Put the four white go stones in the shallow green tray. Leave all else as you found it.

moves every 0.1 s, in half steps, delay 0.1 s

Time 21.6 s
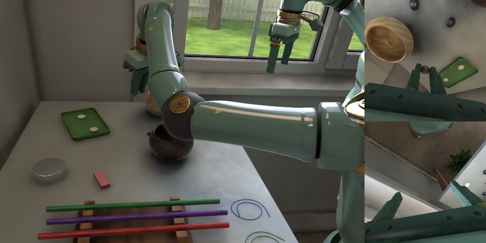C528 R576567474500600500442500418110e634517519 L470587448476595518441500419020e508566378

L400530465510500516500
L402534466510500514500
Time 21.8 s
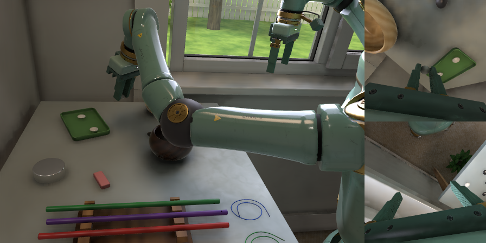C528 R576567474500600500442500418110e634517519 L462589446473594520441500419020e508567377

L413536470508500513500
L425540473505500510500
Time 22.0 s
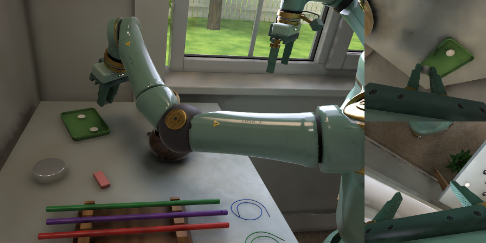C528 R576567474500600500442500418110e634517519 L449594441468592524441500419020e507569374

L447542483504500508500
L468542489
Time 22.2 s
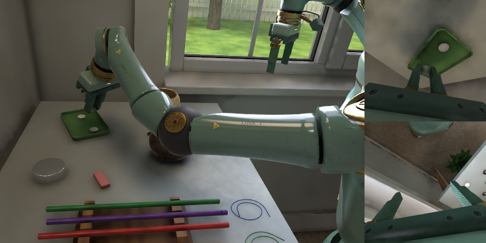C528 R576567474500600500442500418110e634517519 L443599439466591525441500419020e507570373

L485536495
L496528499501500503500
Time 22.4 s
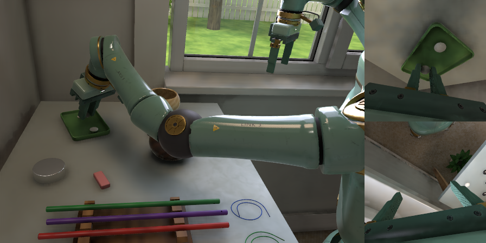C528 R576567474500600500442500418110e634517519 L441603439465590525441500419020e508571373

L502514501
hold
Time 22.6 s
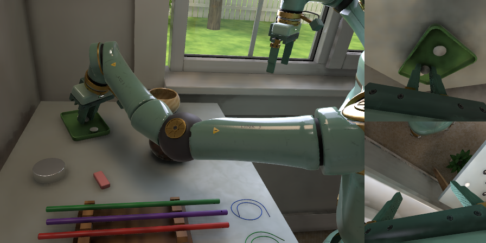C528 R576567474500600500442500418110e634517519 L441605439464590525441500419020e508572373

hold
L502500501500500500510
L502500501500500500508
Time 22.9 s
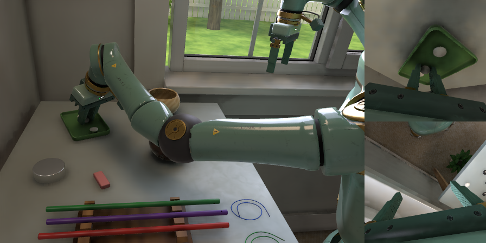C528 R576567474500600500442500418110e634517519 L441605439464590526441500419020e508573372

hold
hold
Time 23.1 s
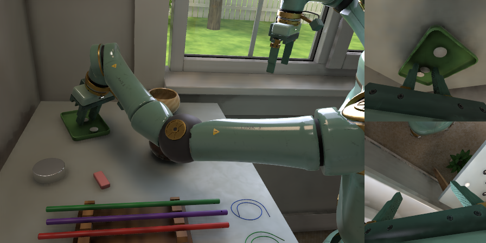C528 R576567474500600500442500418110e634517519 L441605439464590526441500419028e508573373

L503486499
L506464500
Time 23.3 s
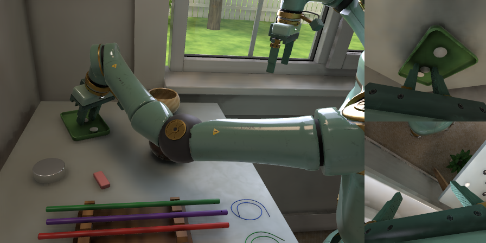C528 R576567474500600500442500418110e634517519 L441605439464590526441500419028e508573373

L527444502499500497500
L560436509496500492500
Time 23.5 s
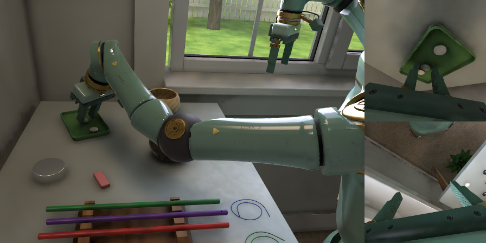C528 R576567474500600500442500418110e634517519 L442600439464590525441500419028e507571372

L586442513493498489500
L602456516491500489500
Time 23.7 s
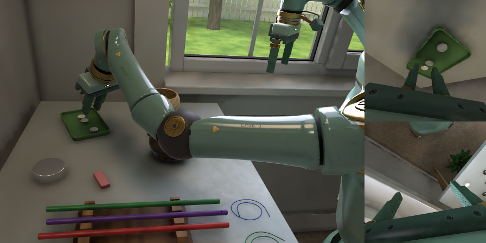C528 R576567474500600500442500418110e634517519 L449594440467591524441500419028e507570372

L608472518492500487505
L612482517490500486500e499488504
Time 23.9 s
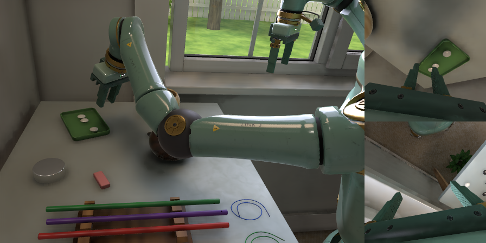C528 R576567474500600500442500418110e634517519 L460590442470593521441500419028e507571373

L614486518488500484500
L617488517488500484500
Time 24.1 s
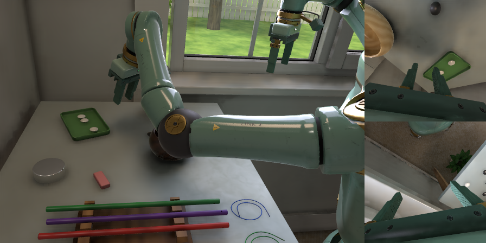C528 R576567474500600500442500418110e634517519 L472588444474595518442500419033e507568373

L617492517489500482500
L617496517489498482500
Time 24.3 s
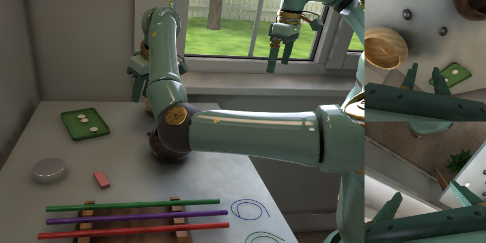C528 R576567474500600500442500418110e634517519 L481587445478596515442500419033e507567374

L617498517488498484500
L618502517488500484500
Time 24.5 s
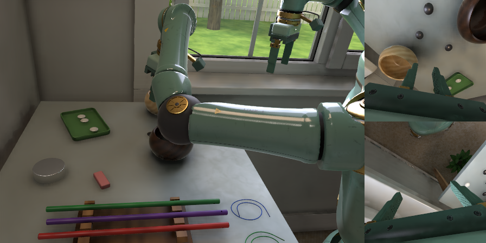C528 R576567474500600500442500418110e634517519 L493587447484598511442500418033e507563375

L618510517490500484500e508480532
L615518516490500484500e514492536
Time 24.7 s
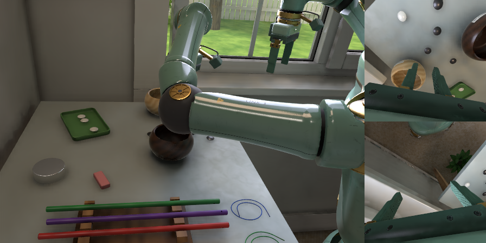C528 R576567474500600500442500418110e634517519 L509587449490599506442499418033e507558379

L604528517492500487500e516504535
L586540513495500490500
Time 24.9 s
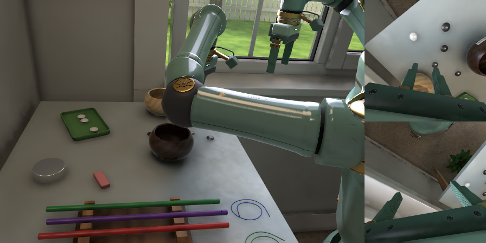C528 R576567474500600500442500418110e634517519 L517589451494600504442499418033e508558381

L561546507496500492500
L532542504498500493500
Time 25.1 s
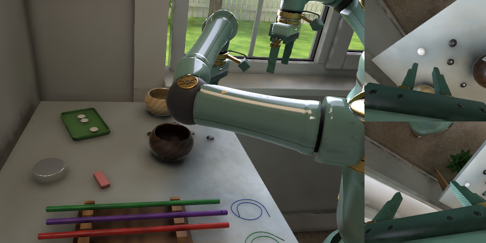C528 R577567474500600500442500418110e634517519 L527593452497600502442500418033e510559384

L515528501
L506512500499500497500
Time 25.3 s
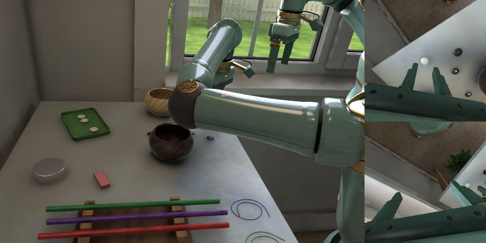C528 R576567474500600500442500418110e634517519 L530598453499600500443500418033e511562386

hold
hold
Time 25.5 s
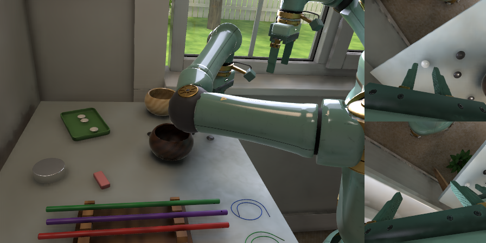C528 R576567474500600500442500418110e634517519 L531600453500600500443500418033e511564386

hold
L501510498
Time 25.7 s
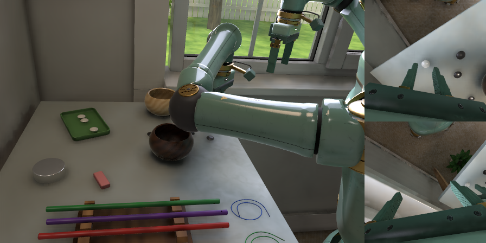C528 R576567474500600500442500418110e634517519 L531600453500600500443500418033e511563386

L501522496
L501530496
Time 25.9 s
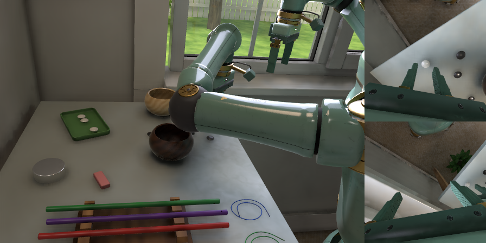C528 R577567474500600500442500418110e634517519 L531601453500600500443500418033e511565385

L503528499e504530499
L502520501
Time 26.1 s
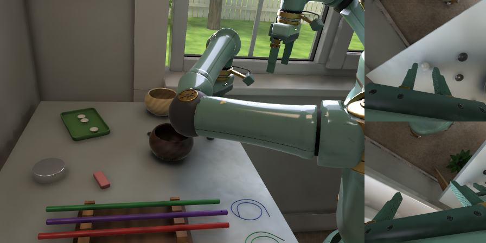C528 R576567474500600500442500418110e634517519 L531605452500600500443500418033e512568385

L500510500499500502482
L501502498
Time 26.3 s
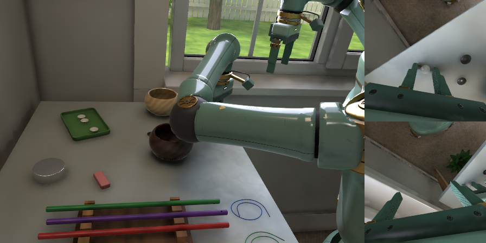C528 R576567475500600500442500418110e634517519 L531607453500600500443500418031e512570385

L503498499502500501500
hold
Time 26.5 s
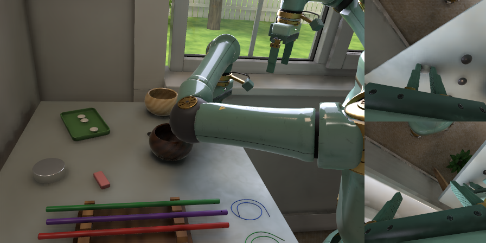C528 R576567474500600500442500418110e634517519 L531607452500600500443499418020e512570385

hold
L498478499
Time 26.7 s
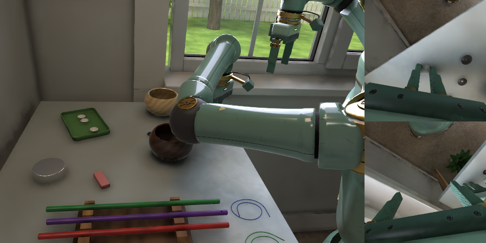C528 R576567474500600500442500418110e634517519 L531607452500600500443500418020e512570385

L490454497
L465440491503500505500
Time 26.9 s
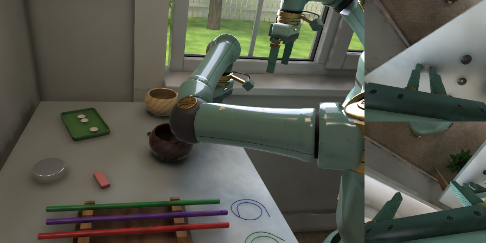C528 R576567475500600500442500418110e634517519 L531604452500600501443500418020e511566385

L438438484504502508500e483464475
L414448479508502509500e484480465
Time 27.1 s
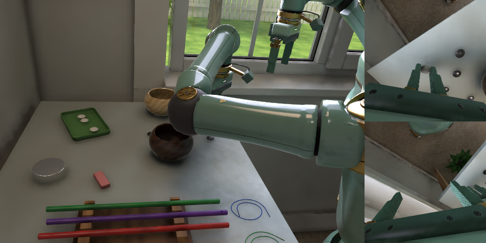C528 R577567474500600500442500418110e634517519 L526597451497600502442500418020e509562382

L402464477507500511500e485496462
L396476477508500513500
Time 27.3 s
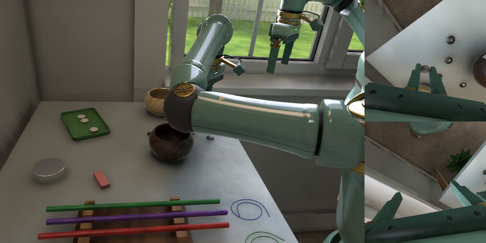C528 R576567475500600500442500418110e634517519 L516592449495600505442501419020e507561378

L396488477510502516500
L392492476510500516500
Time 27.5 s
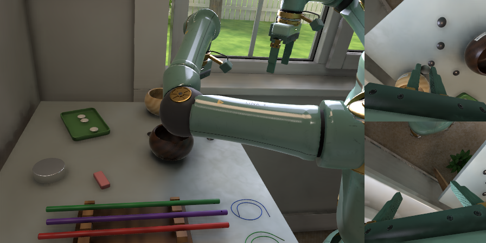C528 R576567474500600500442500418110e634517519 L505590447490599508442501419020e506563374

L393494474510500516500e499534472
L395498474512502516500
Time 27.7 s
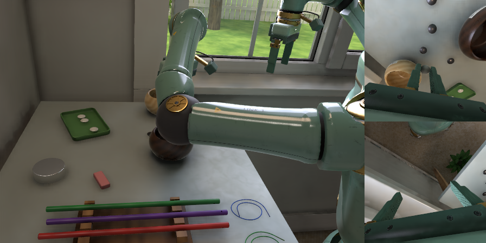C528 R576567474500600500442500418110e634517519 L494589444485598512441501419020e506566371

L394502476511502518500
L394504476511500518500
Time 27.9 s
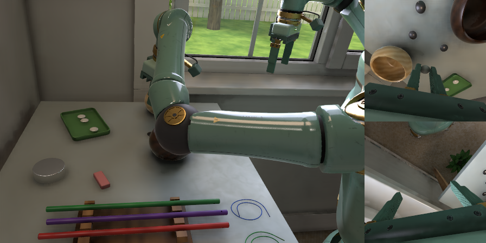C528 R576567474500600500442500418110e634517519 L485589442482597515441501420020e506568370

L396508477510500516500
L397514475510500516500
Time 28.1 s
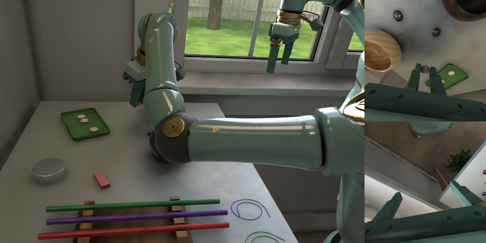C528 R576567474500600500442500418110e634517519 L474590440476595519440501420020e506571369

L401520476508500513500
L412530480506502513500
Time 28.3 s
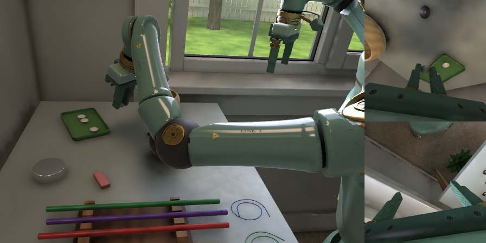C528 R576567474500600500442500418110e634517519 L460592437471593522440500420020e507574367

L427538485507502511500
L451544488506500508500
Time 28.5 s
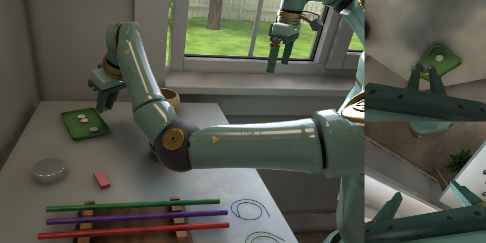C528 R576567474500600500442500418110e634517519 L451595435468591524440500420020e507575367

L473544493
L490538499
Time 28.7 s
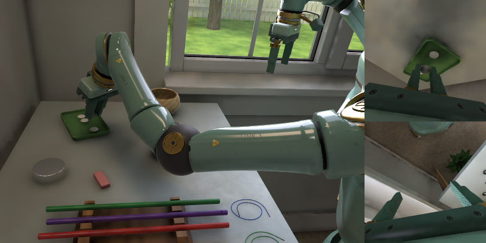C528 R576567474500600500442500418110e634517519 L447599434466591526440500420020e507576366

L499528502
hold
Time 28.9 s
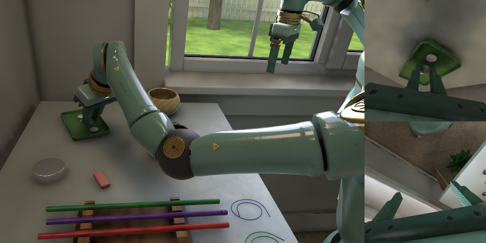C528 R576567474500600500442500418110e634517519 L445603433466590526440500420020e508578366

L503504499
hold
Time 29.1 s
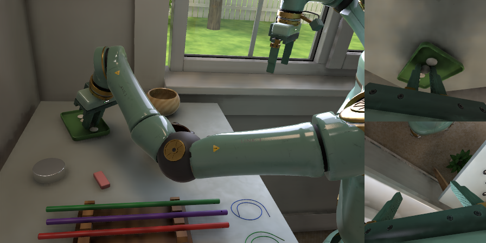C528 R576567474500600500442500418110e634517519 L446605434465590526440500420020e508579366

hold
L500498500500500500510
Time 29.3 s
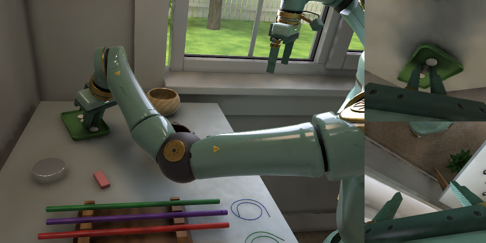C528 R576567474500600500442500418110e634517519 L446605433465590526440500420020e508579366

L500498500500500500508
hold
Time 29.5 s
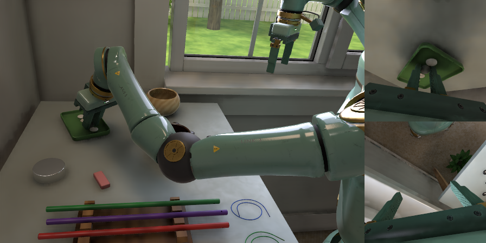C528 R576567474500600500442500418110e634517519 L446605433465590526440500420029e508579366

hold
L502496501
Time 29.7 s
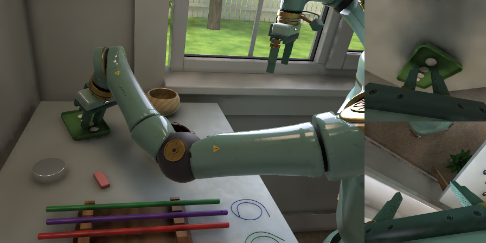C528 R576567474500600500442500418110e634517519 L446605433465590526440500420028e508579366

L502482501
L503464499
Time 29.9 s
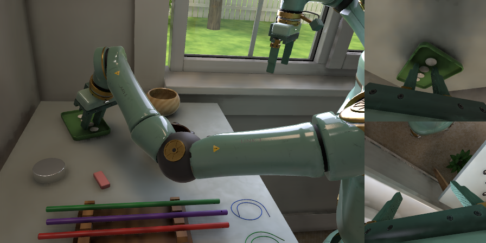C528 R576567474500600500442500418110e634517519 L446605434465590526440500420028e508579366

L503440499
L503422497500500500540
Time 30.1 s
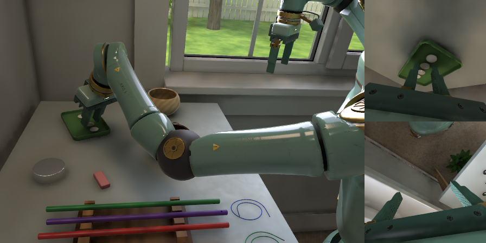C528 R576567474500600500442500418110e634517519 L446600433465590526440500420028e507575367

L509414497500500500540
L513414494500500500540
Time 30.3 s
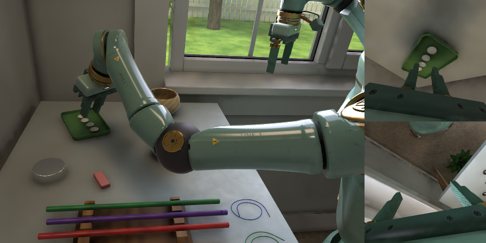C528 R576567474500600500442500418110e634517519 L446594433465590526440500420030e507573367

L513424494500500500539
L512438495
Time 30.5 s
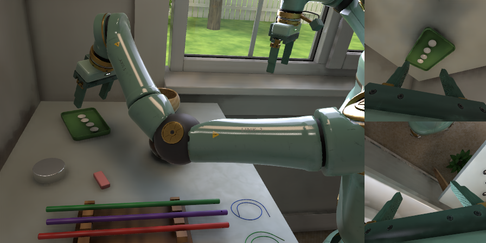C528 R576567474500600500442500418110e634517519 L447584433465590526440500420070e506569368

L509456497
L505470497
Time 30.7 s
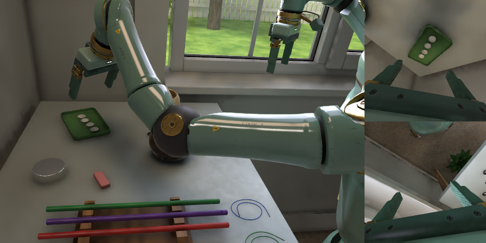C528 R576567474500600500442500418110e634517519 L448578432465590526440500420100e505566368

L503484497
hold
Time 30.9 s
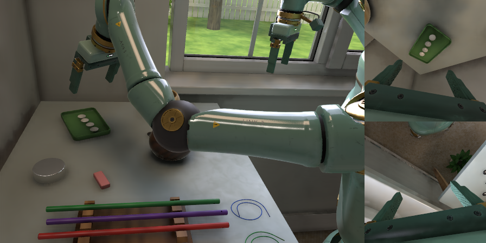C528 R576567474500600500442500418110e634517519 L449574432465590526440500420100e505564369

hold
hold
